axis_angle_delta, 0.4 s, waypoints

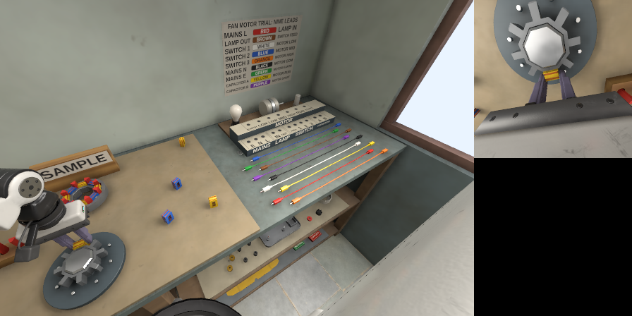R 636 200 58, 2 0 -100, 0 100 0, 24. Base. Head -30 43. Camera 242 -41 553, 64 -36 -68, -49 -87 0

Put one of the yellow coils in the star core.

position: 0.0 0.0 -0.1; rotation: 0.12 0.88 -0.47 0.4; gripper: 4.0
base: 0.0 0.0 0.0
